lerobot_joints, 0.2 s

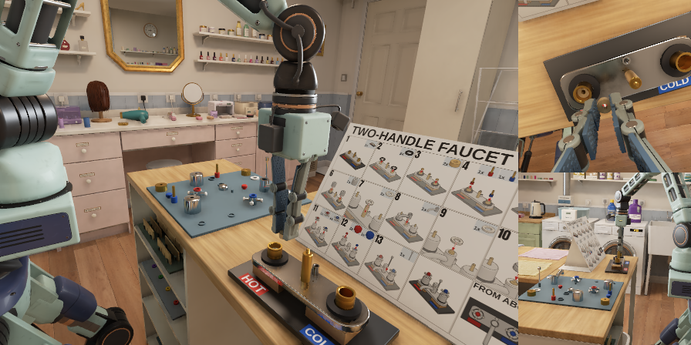R joints 50 27 5 98 -3 56 -46, 379 -358 134, 0 0 -100, 4 -100 0, 16. Torso joints 324. Base. Camera 90 -685 362, 55 77 -31, 82 -57 3
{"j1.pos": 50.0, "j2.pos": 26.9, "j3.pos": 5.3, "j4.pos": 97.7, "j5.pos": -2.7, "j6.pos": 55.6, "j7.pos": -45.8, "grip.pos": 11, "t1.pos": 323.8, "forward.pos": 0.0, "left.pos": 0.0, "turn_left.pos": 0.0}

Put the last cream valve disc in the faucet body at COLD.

{"j1.pos": 52.7, "j2.pos": 33.0, "j3.pos": 5.3, "j4.pos": 87.2, "j5.pos": -3.7, "j6.pos": 59.7, "j7.pos": -49.7, "grip.pos": 7, "t1.pos": 323.9, "forward.pos": 0.0, "left.pos": -0.1, "turn_left.pos": 0.0}
